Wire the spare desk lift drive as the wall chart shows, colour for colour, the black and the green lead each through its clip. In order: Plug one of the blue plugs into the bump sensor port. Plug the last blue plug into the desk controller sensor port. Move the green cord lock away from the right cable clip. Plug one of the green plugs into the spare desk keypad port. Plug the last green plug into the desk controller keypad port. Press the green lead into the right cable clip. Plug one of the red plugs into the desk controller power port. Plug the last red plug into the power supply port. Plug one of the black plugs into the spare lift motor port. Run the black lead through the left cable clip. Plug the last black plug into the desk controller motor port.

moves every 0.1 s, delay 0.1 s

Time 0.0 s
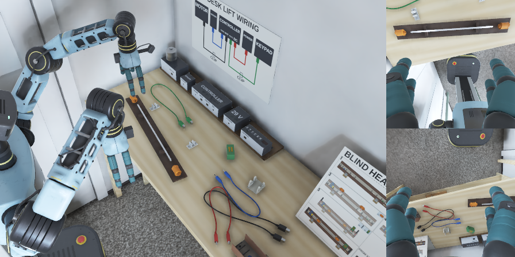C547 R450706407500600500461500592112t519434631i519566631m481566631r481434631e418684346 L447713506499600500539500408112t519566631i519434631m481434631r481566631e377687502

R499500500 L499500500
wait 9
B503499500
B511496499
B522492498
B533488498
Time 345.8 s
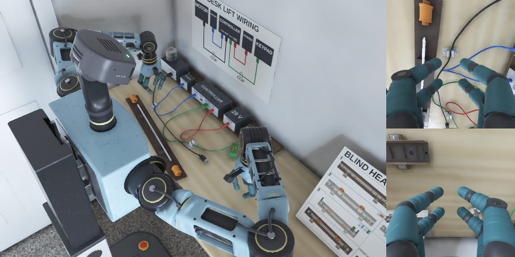C547 R541740410500600500439500580020t519482631i519518631m481518631r481482631e540683333 L458758551500600500580500561026t519521631i519479631m481479631r481521631e386689527

L508510469505502504500t500499500i500502500m500502500r500497500
L510514459507503505500t500496499i500506498m500506498r500494498
L512516453508503506500t500500501i500501500m500501500r500499500
L512517451508503506500i500498501m500498501r500503501
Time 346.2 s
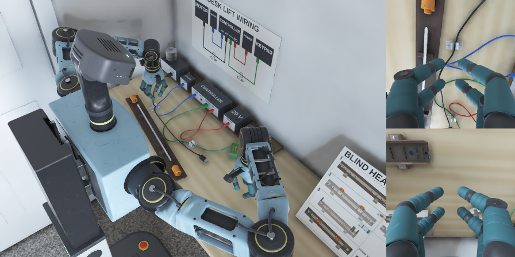C547 R541740410500600500439500580020t519482631i519518631m481518631r481482631e540683333 L460762542496600506581500559017t519517630i519484630m481485630r481515630e388689528

L511515456507503505500
L508512464505502504500
L505508477503502502500
L502504487
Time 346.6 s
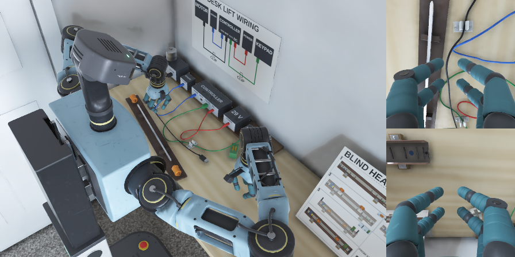C547 R541740410500600500439500580020t519482631i519518631m481518631r481482631e541683333 L463766531491599513582500557020t519518631i519482631m481482631r481518631e395689530

hold
hold
hold
L500508499503498502500e511498502
L499517498506497504500e520500503
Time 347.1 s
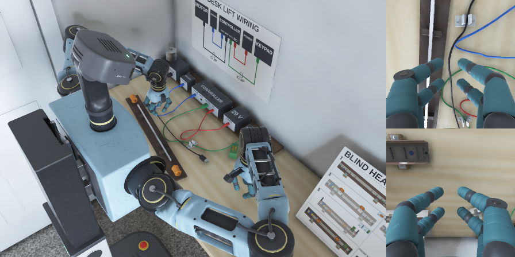C547 R541740410500600500439500580020t519482631i519518631m481518631r481482631e540683333 L464767527490599514583500556020t519518631i519482631m481482631r481518631e397689531

L499521498506497504500e522502503
L499519498e516504502
L499515499e511504501
L499513499501500500500
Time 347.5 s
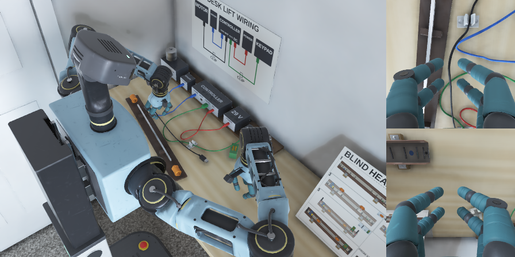C547 R541740410500600500439500580020t519482631i519518631m481518631r481482631e540684333 L464773527486597519581500558020t519518631i519482631m481482631r481518631e402689532

hold
L499505499
hold
hold
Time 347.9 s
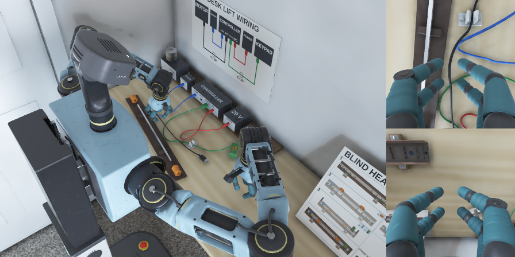C547 R541740410500600500439500580020t519482631i519518631m481518631r481482631e540683333 L464776527486597520581500558020t519518631i519482631m481482631r481518631e404690532

hold
Lt500495500i500505500m500505500r500495500
hold
Lt500494500i500505500m500505500r500494500
Lt500494500i500505500m500505500r500494500
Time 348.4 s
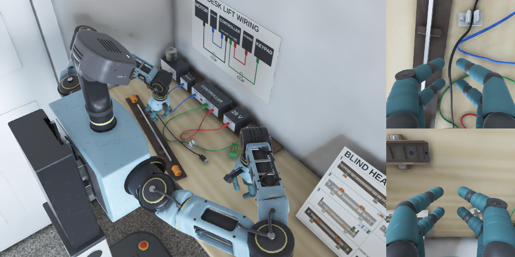C547 R541740410500600500439500580020t519482631i519518631m481518631r481482631e540683333 L464776527486597520581500558014t519515631i519485631m481485631r481515631e404690532

Lt500495500i500505500m500505500r500495500
Lt500494500i500505500m500505500r500494500
Lt500494500i500505500m500505500r500494500
Lt500494500i500505500m500505500r500494500
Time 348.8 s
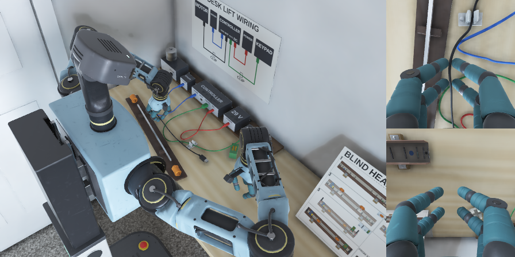C547 R541740410500600500439500580020t519482631i519518631m481518631r481482631e540683333 L464776527486597520581500558003t519508631i519490631m481490631r481509631e404690532

Lt500493499i500506499m500506499r500493499
Lt500497499i500503499m500507499r500492499
Lt500496498i500504498m500504498r500496498
Lt500492496i500510496m500510496r500490495
Lt500489495i500515494m500515493r500485493
Lt500487494i500518492m500518492r500482491
hold
Lm500517492
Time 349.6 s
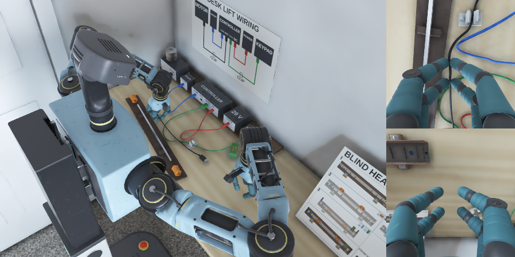C547 R541740410500600500439500580020t519482631i519518631m481518631r481482631e540683333 L464776527486597520581500558000t519506632i519490632m481491632r481508633e404690532

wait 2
L497501498497502498500
L495503496494505496500
L494506495491506494500
L494508496490506493500
L497509498490504493500
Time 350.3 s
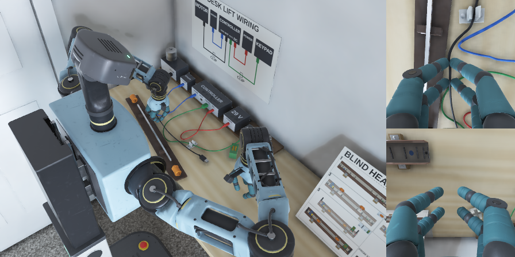C547 R541740410500600500439500580020t519482631i519518631m481518631r481482631e540683333 L463777526490598515583500555000t519506632i519490632m481491632r481508633e400691531

L499510499490503494500
L501510501491501494500
L502510501492500495500
L502509502
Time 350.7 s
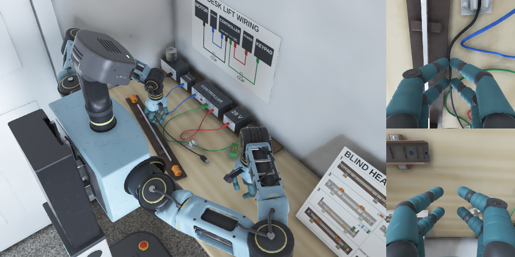C547 R541740410500600500439500580020t519482631i519518631m481518631r481482631e540683333 L463780526497600505586500552000t519506632i519491632m481491632r481508633e396692531

L502507501497500498500
L502505500
L501502500
hold
